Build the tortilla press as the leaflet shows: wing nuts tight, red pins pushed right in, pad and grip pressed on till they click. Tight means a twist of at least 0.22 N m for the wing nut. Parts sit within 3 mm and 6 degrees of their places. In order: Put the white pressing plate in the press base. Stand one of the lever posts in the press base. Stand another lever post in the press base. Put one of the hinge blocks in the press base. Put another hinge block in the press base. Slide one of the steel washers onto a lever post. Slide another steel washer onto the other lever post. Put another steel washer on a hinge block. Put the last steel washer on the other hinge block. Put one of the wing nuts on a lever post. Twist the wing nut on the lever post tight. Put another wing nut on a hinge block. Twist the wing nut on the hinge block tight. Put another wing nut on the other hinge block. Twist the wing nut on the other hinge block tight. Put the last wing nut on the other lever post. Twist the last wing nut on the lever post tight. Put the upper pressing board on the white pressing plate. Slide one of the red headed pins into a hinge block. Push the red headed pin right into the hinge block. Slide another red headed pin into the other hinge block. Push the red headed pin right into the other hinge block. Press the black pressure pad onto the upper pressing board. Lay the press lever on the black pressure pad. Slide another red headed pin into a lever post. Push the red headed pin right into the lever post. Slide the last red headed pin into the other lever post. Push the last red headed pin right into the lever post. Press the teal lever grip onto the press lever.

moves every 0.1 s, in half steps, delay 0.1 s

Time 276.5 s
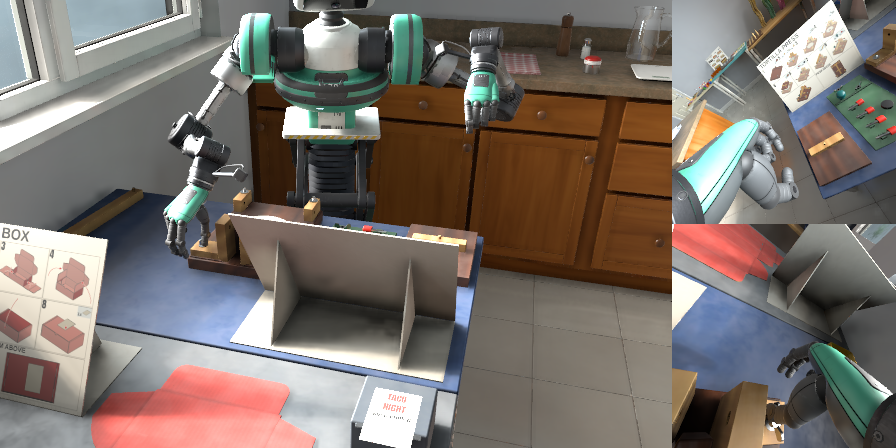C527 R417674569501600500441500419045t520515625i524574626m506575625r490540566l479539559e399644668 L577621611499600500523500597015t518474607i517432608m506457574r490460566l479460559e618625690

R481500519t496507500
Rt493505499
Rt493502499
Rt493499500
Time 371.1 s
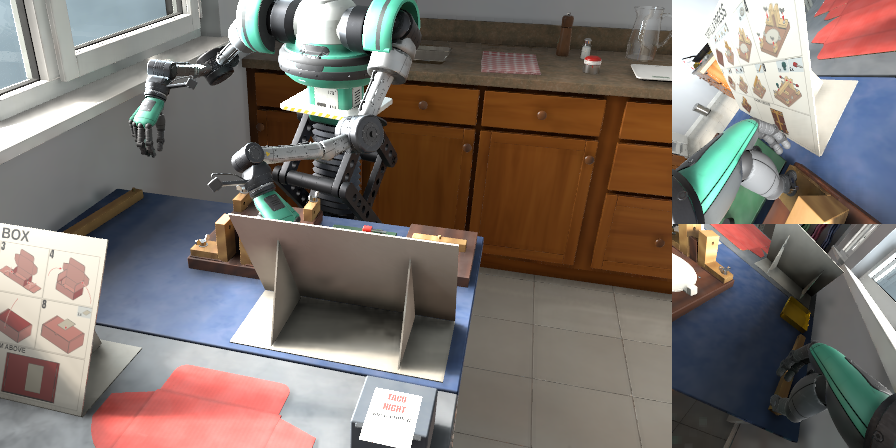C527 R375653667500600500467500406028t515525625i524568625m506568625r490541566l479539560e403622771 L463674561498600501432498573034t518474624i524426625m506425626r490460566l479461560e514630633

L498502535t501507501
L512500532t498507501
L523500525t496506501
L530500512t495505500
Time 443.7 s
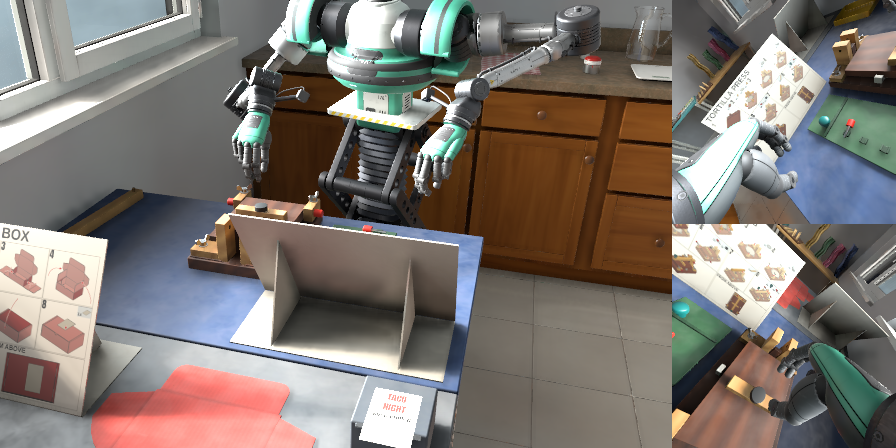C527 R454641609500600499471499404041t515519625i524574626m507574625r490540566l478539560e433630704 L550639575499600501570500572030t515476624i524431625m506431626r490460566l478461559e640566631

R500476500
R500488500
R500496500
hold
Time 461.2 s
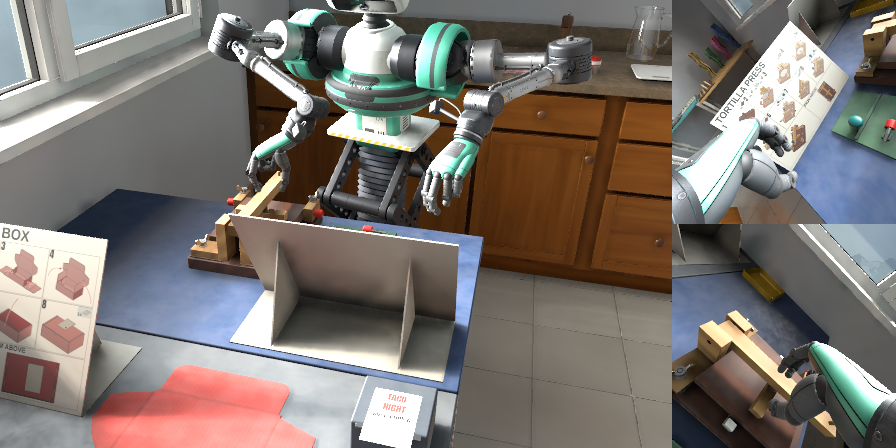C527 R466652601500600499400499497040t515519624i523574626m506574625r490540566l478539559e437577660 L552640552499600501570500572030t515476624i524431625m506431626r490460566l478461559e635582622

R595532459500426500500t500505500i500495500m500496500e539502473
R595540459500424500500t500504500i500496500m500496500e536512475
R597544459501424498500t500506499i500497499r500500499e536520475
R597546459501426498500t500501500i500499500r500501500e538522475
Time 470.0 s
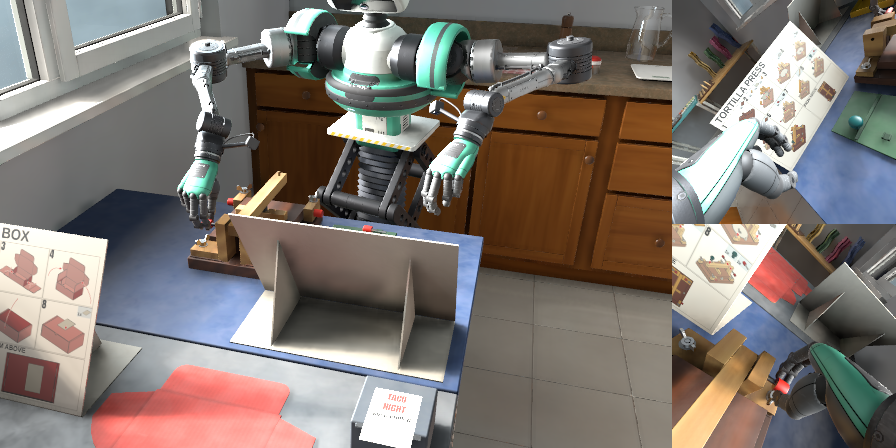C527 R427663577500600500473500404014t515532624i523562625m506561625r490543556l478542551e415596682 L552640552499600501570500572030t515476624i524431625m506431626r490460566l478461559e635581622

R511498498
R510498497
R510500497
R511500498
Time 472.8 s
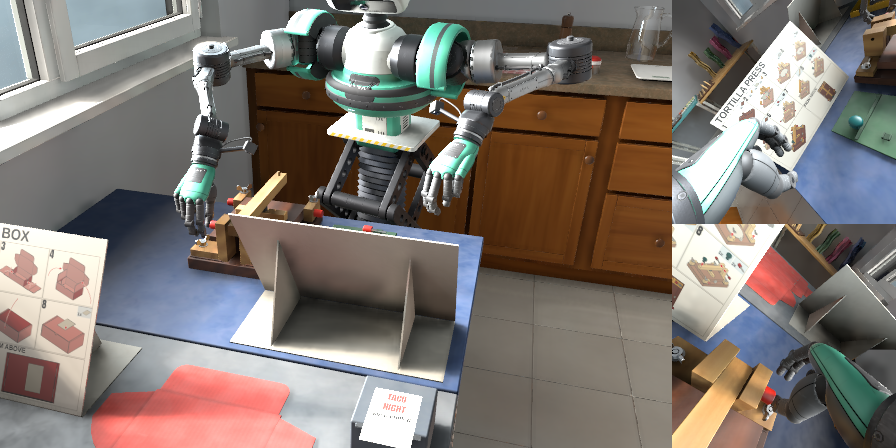C527 R426663572499600500473500404030t514525624i524570626m506569625r490540566l479539560e418597678 L552640552499600501570500572030t515476624i524431625m506431626r490460566l478461559e635581622

Rt501499501
R504498499t502499501
Rt503500501
Rt504500500
R499500502 L497502508500508500500
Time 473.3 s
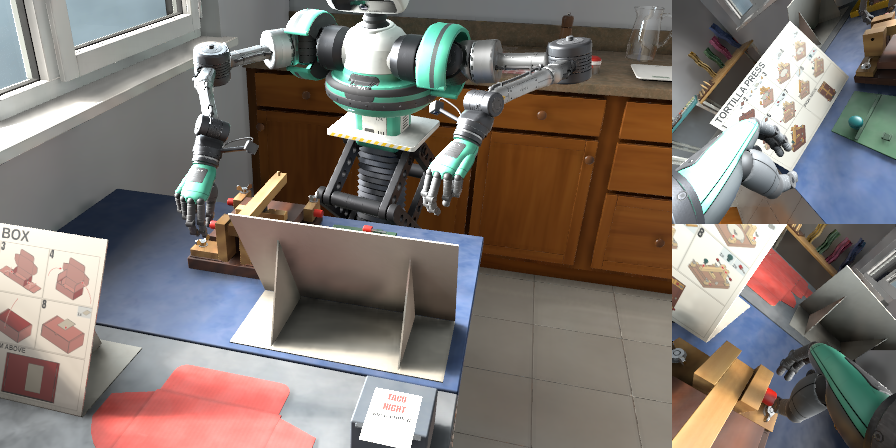C527 R426663571499600500473500404030t513524625i524570626m506569625r490540566l479539560e418597678 L552640552499600501570500572030t515476624i524431625m506431626r490460566l478461559e635582622

R493500502t505500500 L491508520500524500500
R492488506 L484516535500542500500
R494468513 L477524549500558500500
R495448532e479468535 L471528560500570500500
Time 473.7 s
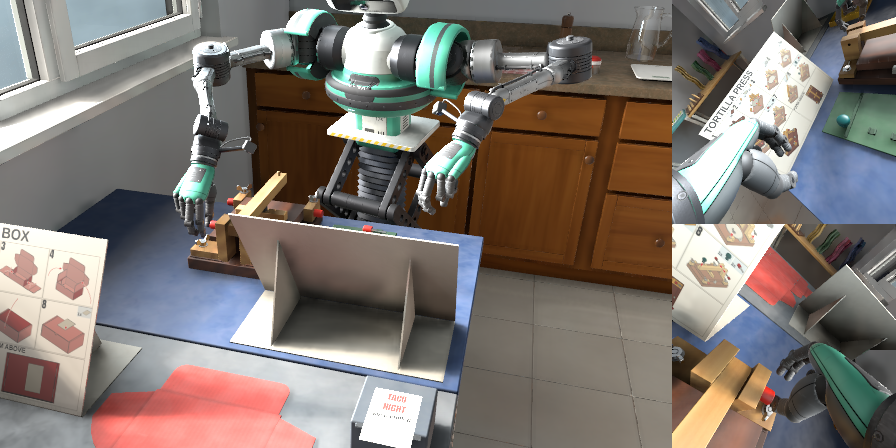C527 R425661572499600500473500404031t517524625i524570626m506569625r490540566l479539560e417596679 L549642558499600501584500555030t515476624i524431625m506431626r490460566l478461559e635582623

R496438560500502500500t499500500 L468530563500576500500
R494440585t498500500 L467530565500578500500t500498500m500502499
R493450599501502498500 L467530565500578500500t500493499i499502500m500505499r500500499l501499499
R491458607503504499500 L468530563500576500500t500498499i499500500m500502499r500500499l501500500
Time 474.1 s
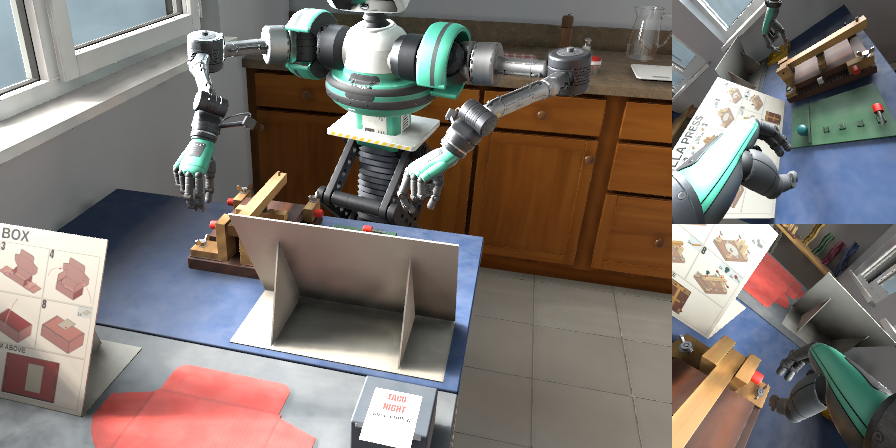C527 R424649586499600499472499404030t516524625i524570626m506569625r490540566l479539560e409590695 L542649571499600500600501502028t515474624i524431625m506432625r490460566l478461559e633592618

R492464609503504499500 L468530563500576500500t500501500i500501500m500499500r501500500
R494466610e485490605 L470530564501576498500r500500501l500500501
R493468612503502499500e494488610 L470530564501576498500
R492470609503504499500e502496611 L468530563501576498500
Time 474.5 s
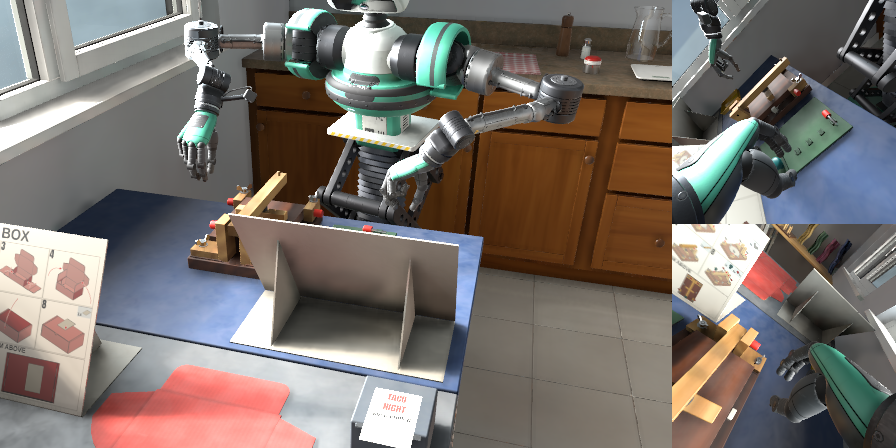C527 R422641609499600499470498405031t515524625i524570626m506569625r490540566l479539560e406588719 L536655585499600500585501447026t515474624i524432625m506432625r490460566l479461559e625608611

R493470606e510506605 L468528563500576500500
R496484592e515512592 L468532563501576498500e435558469
R496498566503502499500 L468530563501576498500
R497506539 L468528561500576500500
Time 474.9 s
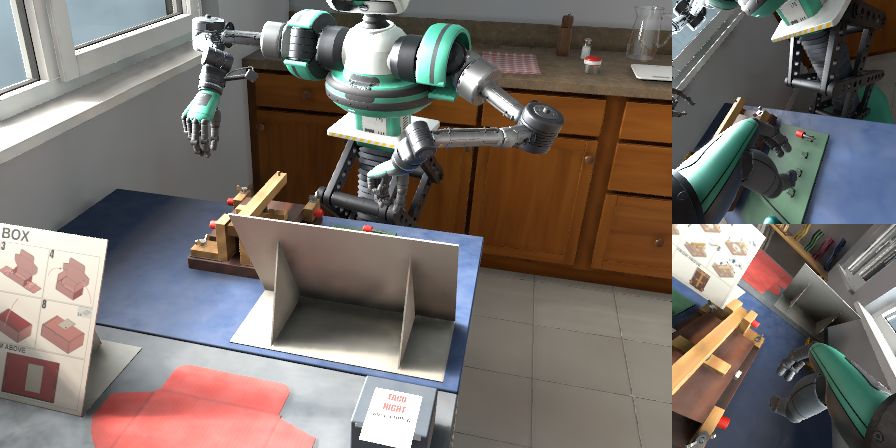C527 R421636630499600499468499405031t515524625i524570626m506569625r490540566l479539560e408590738 L529661599499600500543501410027t515474624i524433625m506432625r490460566l479461560e611621605

R498512518 L468534563500576500500
R500508506 L468540561501574498500e424530480
R499504502 L470550557501570498500e429516480
L476554545500554500500e445504483
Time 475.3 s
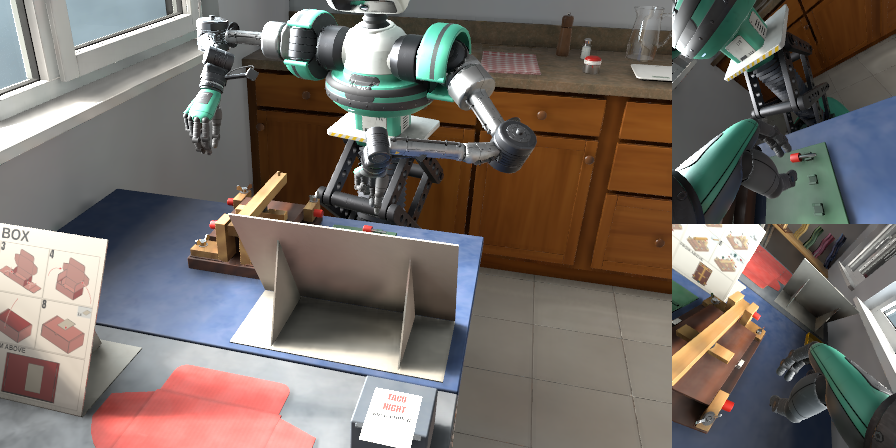C527 R421638634500600500468499405031t515524625i524570626m506569625r490540566l479539560e409590740 L522669612498600501488500401027t515474624i524433625m506432625r490460566l479461560e595628601

L486552529500534500500e467504493
L495540513500516500500e484506499
L498524506
L499512502
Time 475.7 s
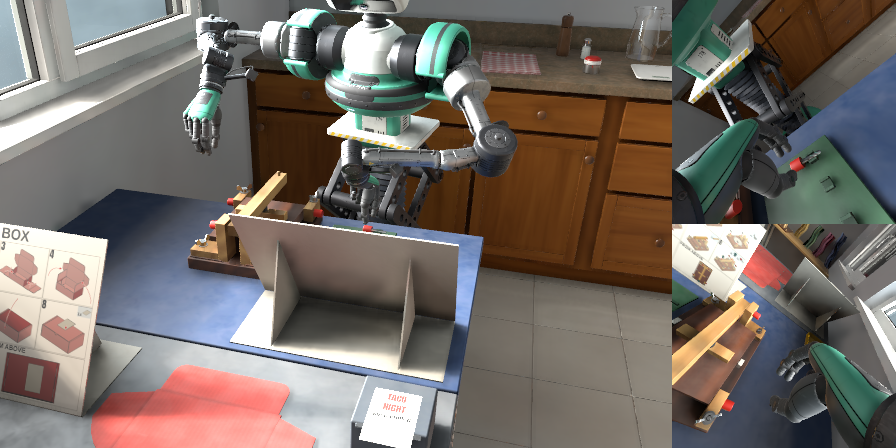C527 R421638634500600500468500405031t515524625i524570626m506569625r490540566l479539560e409590740 L520679618499600501466500406027t515474624i524433625m506432625r490460566l479461560e590629600

L500504500
hold
hold
hold
hold
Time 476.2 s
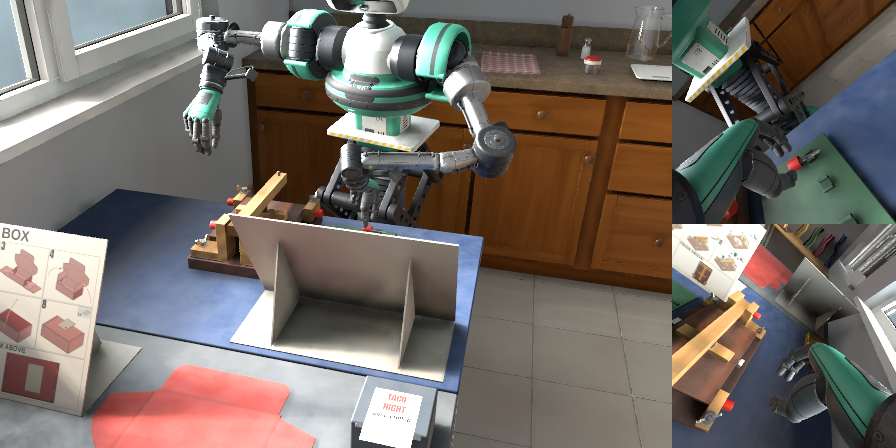C527 R421638634500600500468500405031t515524625i524570626m506569625r490540566l479539560e409590740 L519680618498600501466500406027t515474624i524433625m506432625r490460566l479461560e590629600

L502512501500504500500
L501524503500508500500
L501526503
L502522501
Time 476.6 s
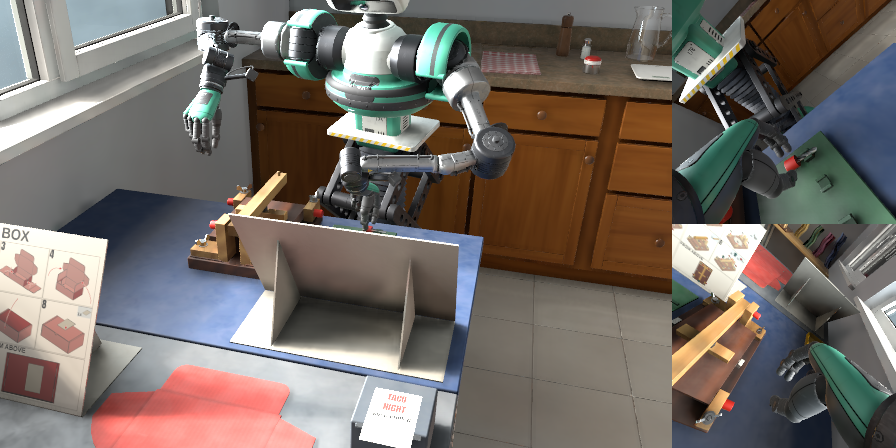C527 R421638634500600500468500405031t515524625i524570626m506569625r490540566l479539560e409590740 L520684618498600501463500407027t515474624i524433625m506432625r490460566l479461560e590630600

L502516501
L499508502
hold
L500500500
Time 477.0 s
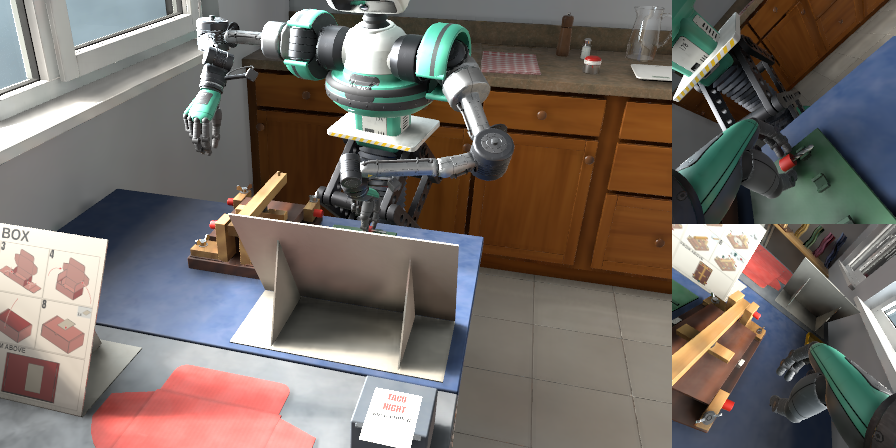C527 R421638634500600500468500405031t515524625i524570626m506569625r490540566l479539560e409590740 L520687618498600501463500407027t515474624i524433625m506432625r490460566l479461560e590631601

Lt500498500i500501500m500502500
Lt500496500i500504500m500504500
Lm500504500
Lt500496500i500504500m500504500
Lt500497500i500504500m500504500
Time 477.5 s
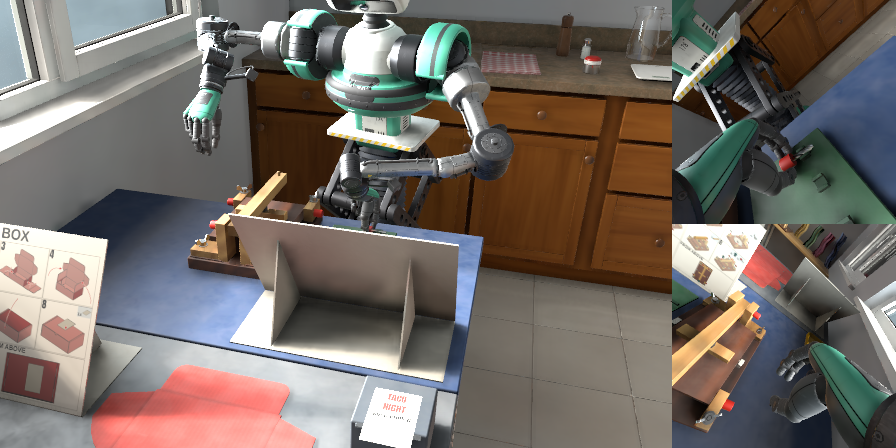C527 R421638634500600500468500405031t515524625i524570626m506569625r490540566l479539560e409590740 L520687618498600501463500407019t515470624i524436625m506436625r490460566l479461560e590631601

Lt500501500i500504500m500504500
Lt500497499i500501499m500501499r500500499
Lt501488497i499504499m500504498r500500497l500500498
R500500500 Lt502479494i498507498m500506497
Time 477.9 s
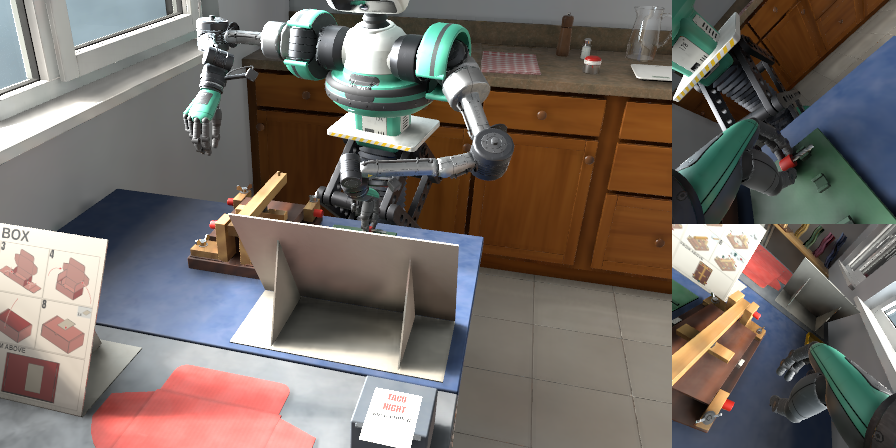C527 R421638634500600500468500405031t515524625i524570626m506569625r490540566l479539560e409590740 L520687618498600501463500407016t515469624i524438625m506438625r490460565l479461559e590631601

Lt502480493i498509497m499508496r500500497l501500497
Lt502480493i499511496m499510496r500500497
Lr500500497l501499497
Lr500500497
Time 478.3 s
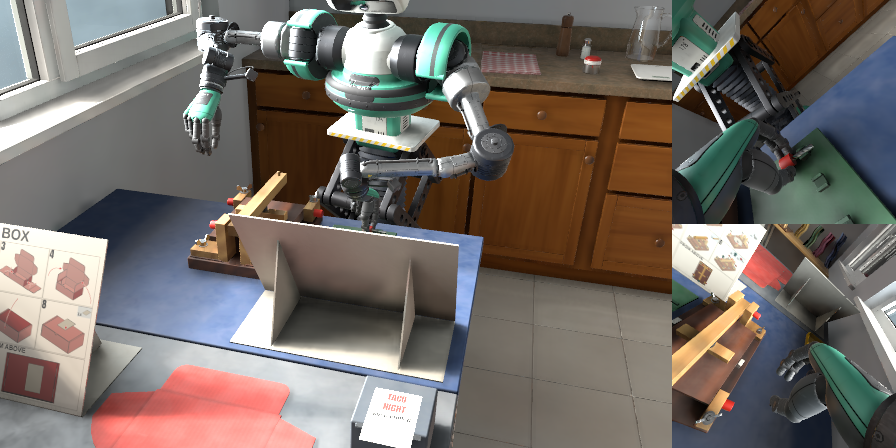C527 R421638634500600500468500405031t515524625i524570626m506569625r490540566l479539560e409590740 L520687618498600501463500407014t515468624i524438625m506438625r490460561l479460556e590631601

Li498510497r500500497l500500498
Lr500499497l500500498
L500496500
L498476499500496500500r500499498l500499498
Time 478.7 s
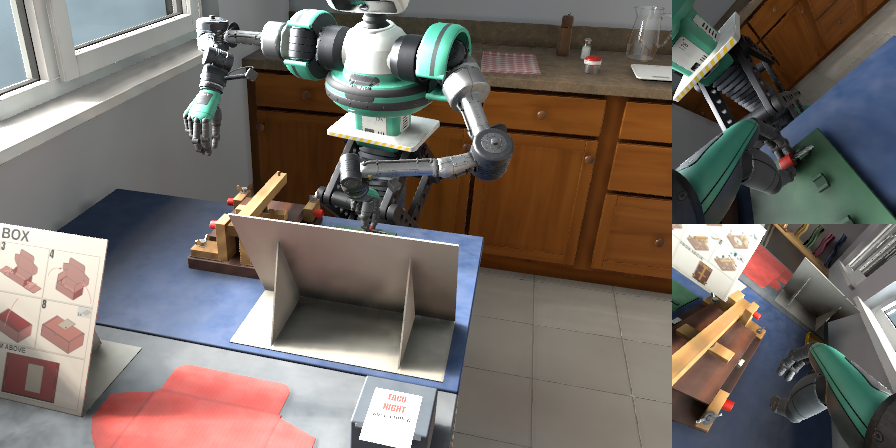C527 R421638634500600500468500405031t515524625i524570626m506569625r490540566l479539560e409590740 L520686618498600501463500407014t515468624i524438625m506438625r490459558l479460553e590631601

L493454495500488500500
L482442483500470500500
L471442473500450500500r500499499l500499499
L462456463500434500500
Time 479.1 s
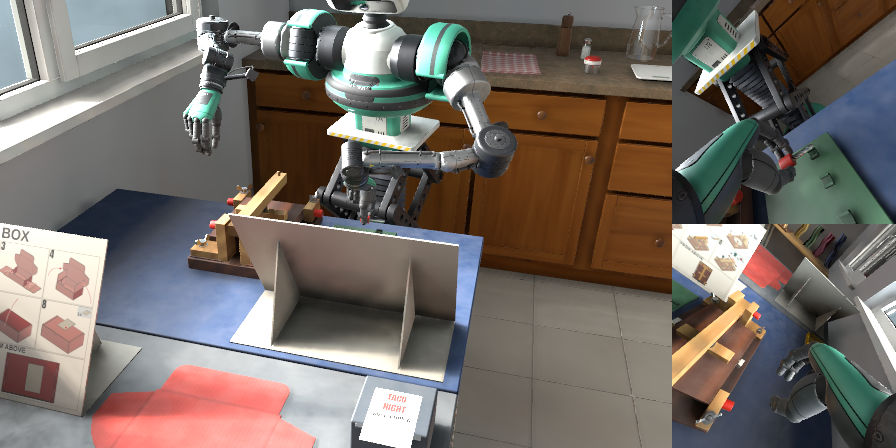C527 R421638634500600500468500405031t515524625i524570626m506569625r490540566l479539560e409590740 L516675615499600501484500401014t515468624i523438625m506438625r490458557l478459551e591628600

L457470460502426501500
L455478459502422501500
L455480459500422500500e519490500
L455480459499422502500
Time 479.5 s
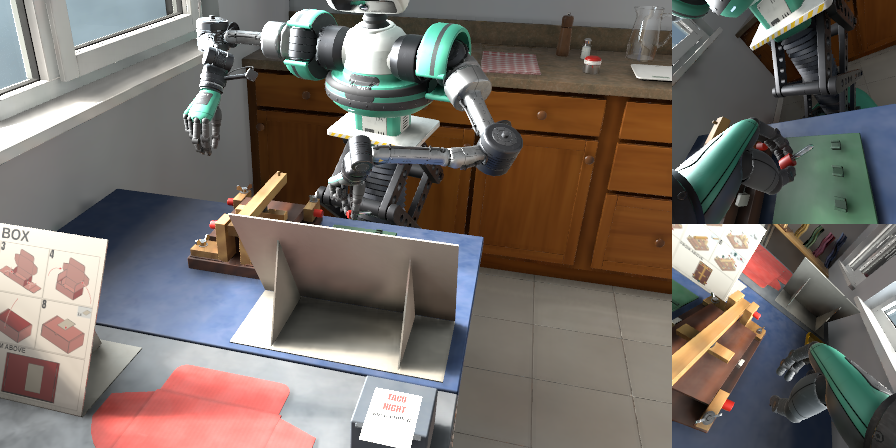C527 R421638634500600500468500405031t515524625i524570626m506569625r490540566l479539560e409590740 L506670606499600501539501408014t515468624i523438625m506438625r490458556l478458551e594627600

L453480458499422502500
L455482459499420502500
L456482457497420501500
L455482459497422501500
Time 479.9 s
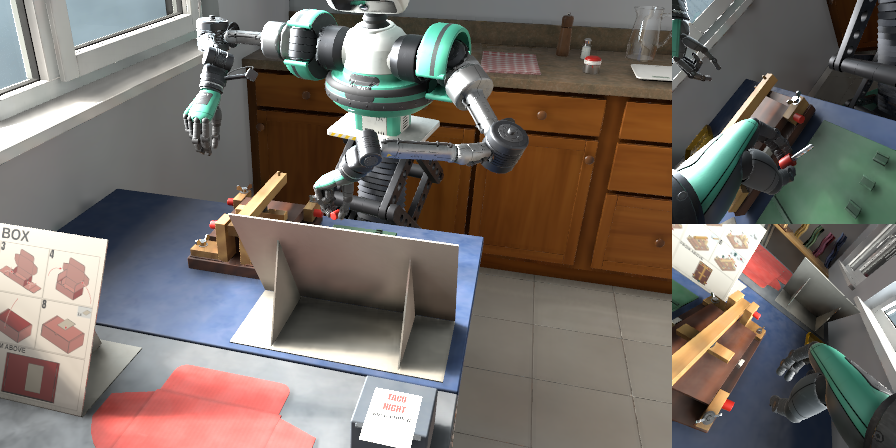C527 R421638634500600500468500405031t515524625i524570626m506569625r490540566l479539560e409590740 L497666597499600501583501445014t515468624i523438625m506438625r490458556l478458551e596626600

L453480458499422502500
L453480458499422502500
L454480461497422501500
L454482461498422499500
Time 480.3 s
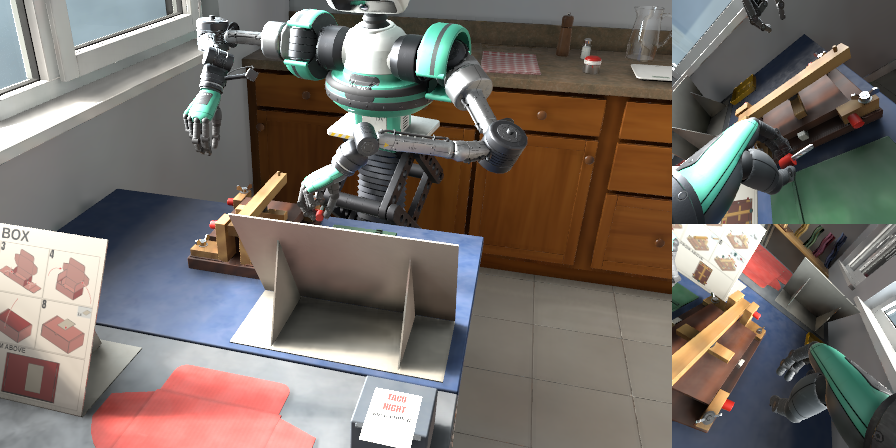C527 R421638634500600500468500405031t515524625i524570626m506569625r490540566l479539560e409590740 L487662588499600502600501499014t515468624i523438625m506438625r490458556l478458551e594626599

L452480460497422501500
L453482458497422501500
L453480458498422499500
L453482458498420499500e420502493
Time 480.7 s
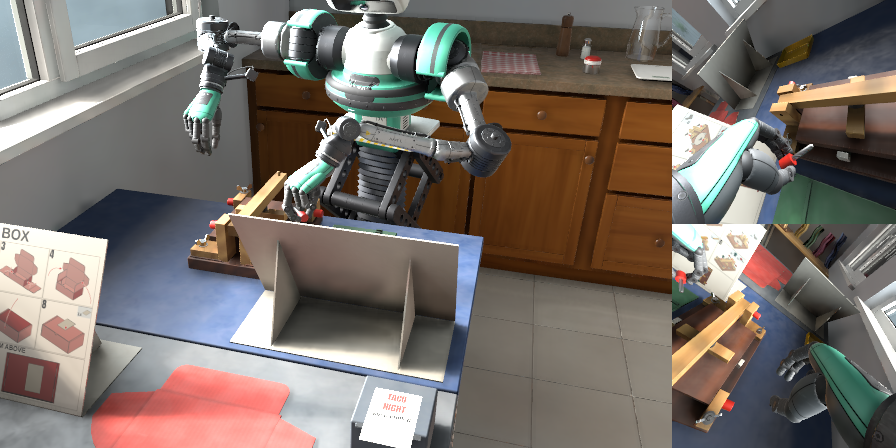C527 R421638634500600500468500405031t515524625i524570626m506569625r490540566l479539560e409590740 L477658579499600502584500554014t515468624i523438625m506438625r490458556l478458551e581628598

L454484461498422499500
L456494462496426499500
L459508465496432499500
L471524475498448499500
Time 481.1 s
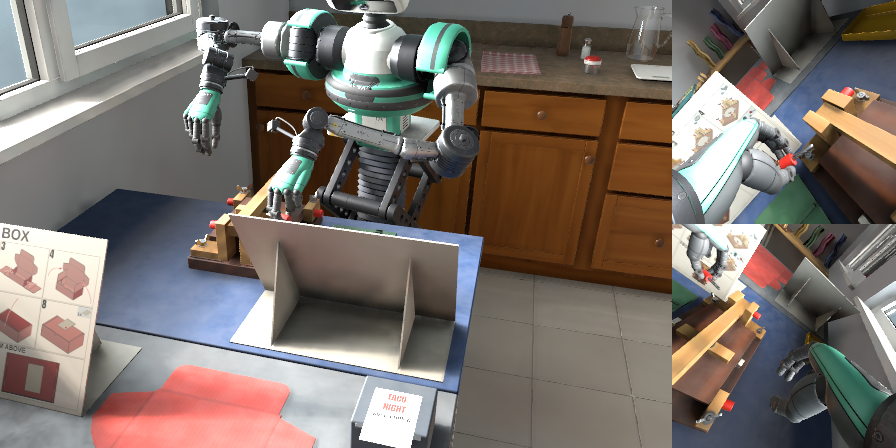C527 R421638634500600500468500405031t515524625i524570626m506569625r490540566l479539560e409590740 L467657571498600502544499590014t515468624i523438625m506438625r490458556l478458551e563628598

L481536487498468499500
L491532495498486499500t501480493r499499499
L499518497498496499500
L502508501
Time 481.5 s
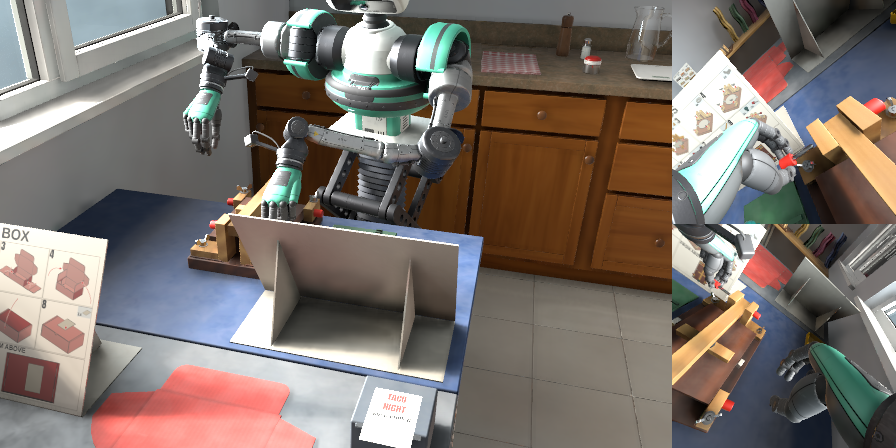C527 R421638634500600500468500405031t515524625i524570626m506569625r490540566l479539560e409590740 L465662569499600501530499595014t515468624i523438625m506438625r490457556l478458551e558630600

hold
L500500500
hold
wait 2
L497498501
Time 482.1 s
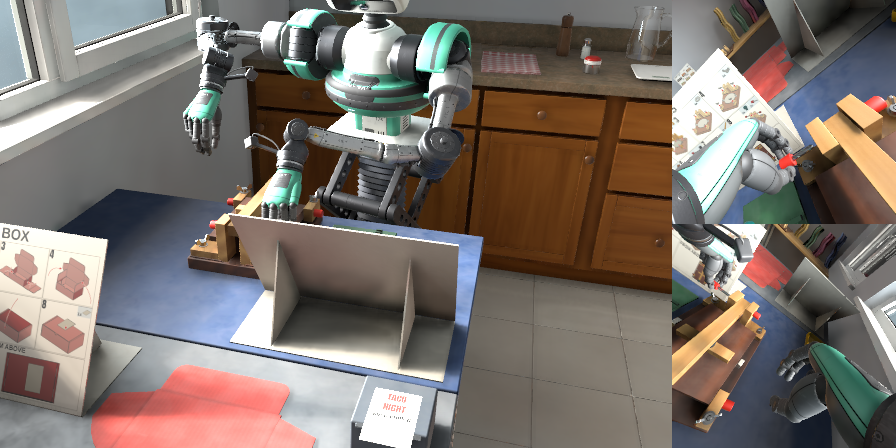C527 R421638634500600500468500405031t515524625i524570626m506569625r490540566l479539560e409590740 L465663569499600501530499595014t515468624i523438625m506438625r490457556l478458551e558630600

L495500502500498500500
L493500502
L493500502
L493498502
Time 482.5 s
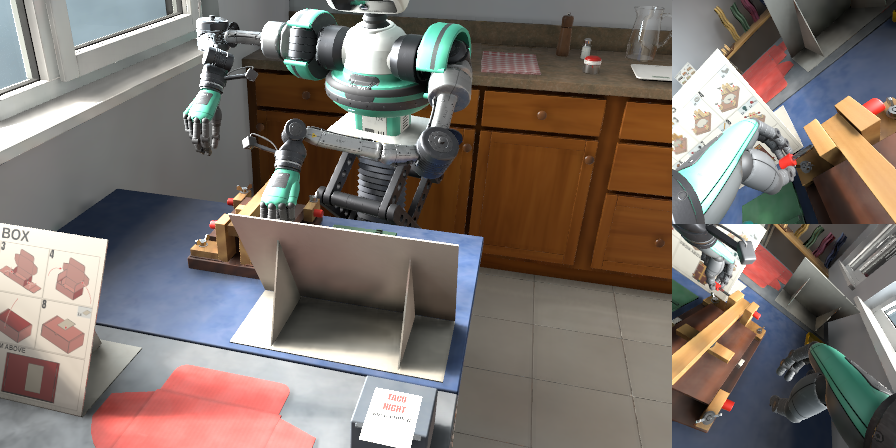C527 R421638634500600500468500405031t515524625i524570626m506569625r490540566l479539560e409590740 L463663569499600501529499596014t515468624i523438625m506438625r490457556l478458551e556630601

L495498502
L495498502
L496500501
L496500501
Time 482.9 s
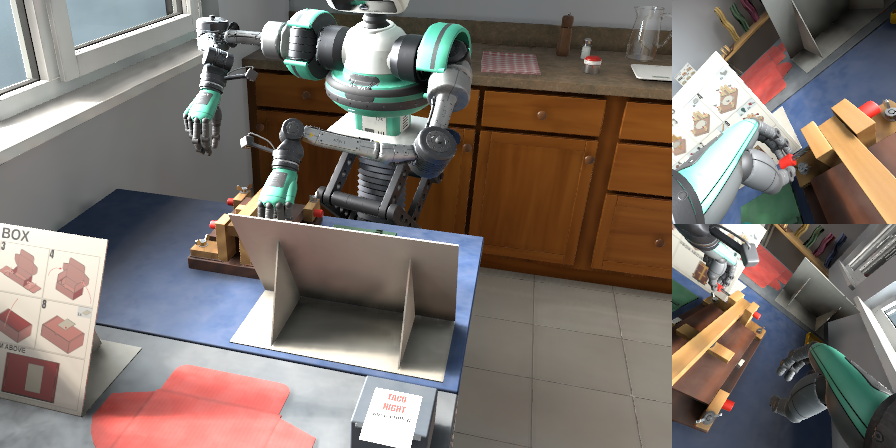C527 R421638634500600500468500405031t515524625i524570626m506569625r490540566l479539560e409590740 L462663569499600501529499596014t515468624i523438625m506438625r490457556l478458551e555630601

L495500502
L492498504
L490498503
L490498503
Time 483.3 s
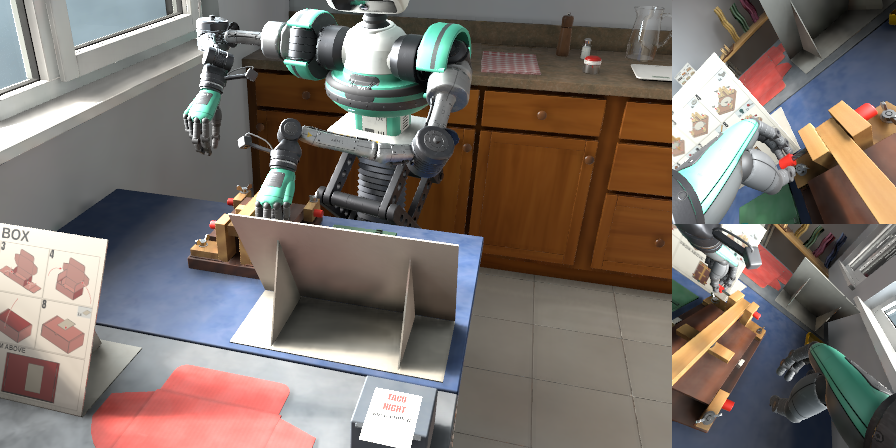C527 R421638634500600500468500405031t515524625i524570626m506569625r490540566l479539560e409590740 L461663570499600501529499596014t515468624i523438625m506438625r490457556l478458551e553629601

L490500503
L490500503
L490498505
L488498504
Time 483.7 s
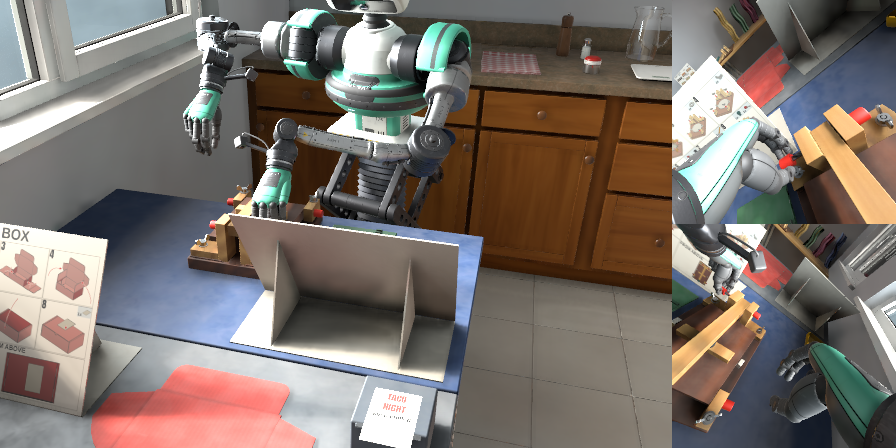C527 R421638634500600500468500405031t515524625i524570626m506569625r490540566l479539560e409590740 L458663570499600501529499596014t515468624i523438625m506438625r490457556l478458551e551629602

L489500502
L490500503
L490498503
L490498503
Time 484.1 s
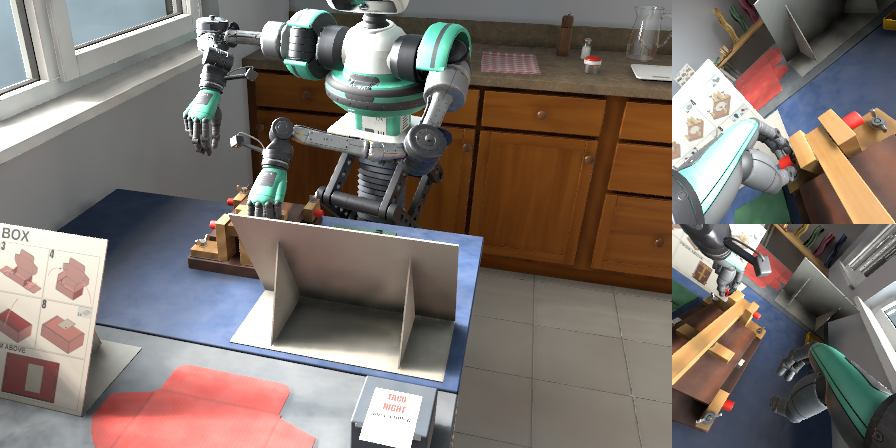C527 R421638634500600500468500405031t515524625i524570626m506569625r490540566l479539560e409590740 L456663571499600501529499596014t515468624i523438625m506438625r490457556l478458551e549629602

L490500503
L492500504
hold
hold
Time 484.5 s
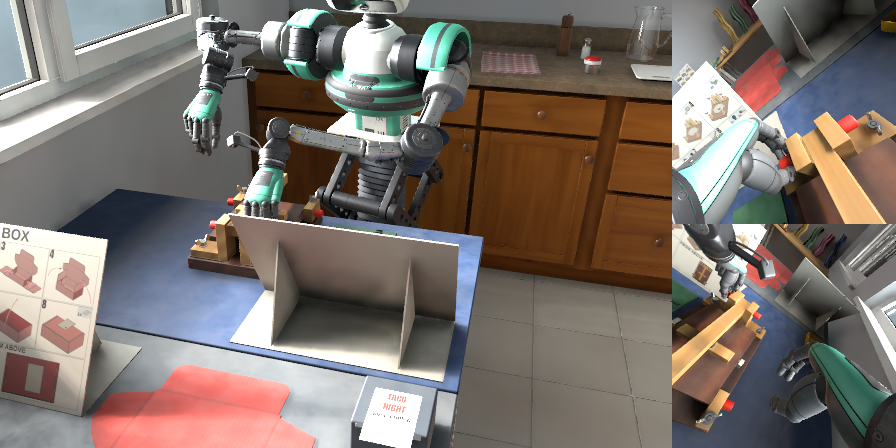C527 R421638633500600500468500405031t515524625i524570626m506569625r490540566l479539560e409590740 L455663571499600501529499596014t515468624i523438625m506438625r490457556l478458551e548628603

hold
Lt501490497i499506498m500505498
Lt501500500i500501500m500501500
Lt500501500i500499500m500499500
Lt500501500i500498500m500498500
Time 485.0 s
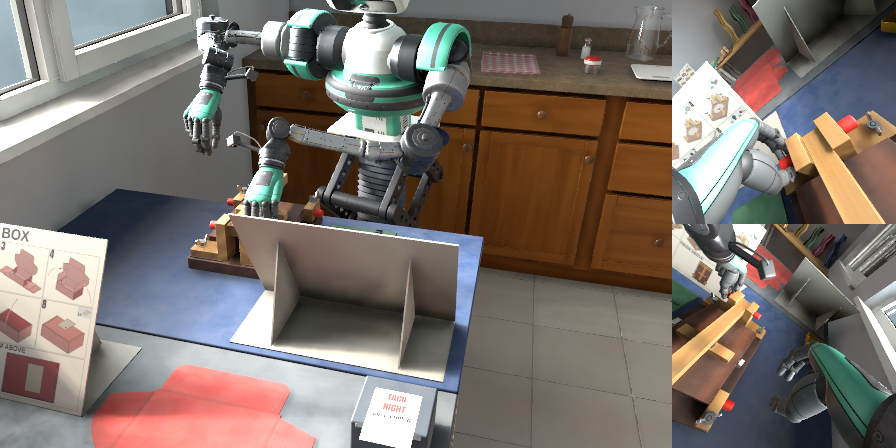C527 R421638634500600500468500405031t515524625i524570626m506569625r490540566l479539560e409590740 L455663571499600501529499596017t515470624i523438625m506438625r490457556l478458551e548628603

Lt500501500i500497500m500497500
Lt500502500i500497500m500497500
Lt500505500i501494500m500495500r500501504l500501503
Li501493500r500501503
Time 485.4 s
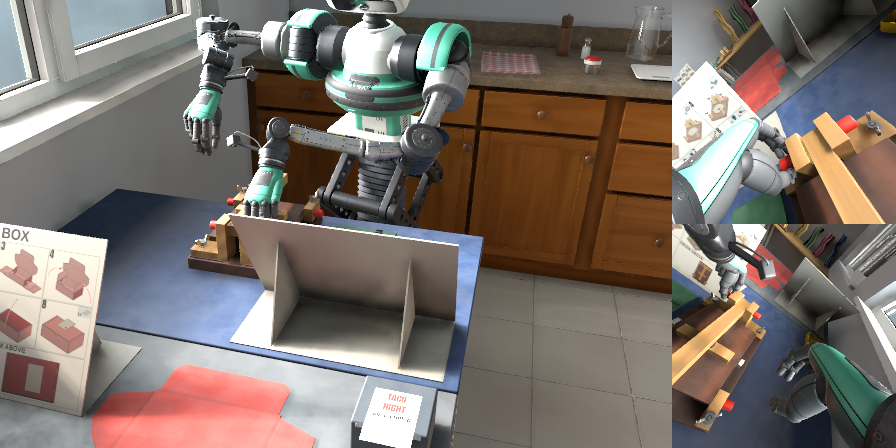C527 R421638634500600500468500405031t515524625i524570626m506569625r490540566l479539560e409590740 L455663572499600501529499596024t515473624i523434625m506433625r490458557l478459552e548628603

Li501494500r500502506l501502506
Li501496500r500501504l500501503
L510500497r500500504l500500503e511496493
L526500492i501499500r500500502l500500502
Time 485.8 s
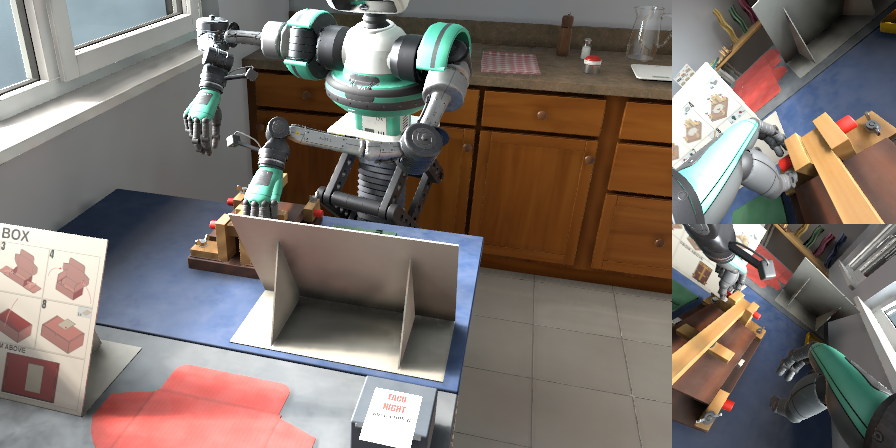C527 R421638634500600500468500405031t515524625i524570626m506569625r490540566l479539560e409590740 L455663572499600501529499596031t515475624i524428625m506431625r490459563l478460557e548628602

L531500483i500501500r500500502
L522500474i500503500r500500502l501500501
L506500470r500500502l501500501
L491500476
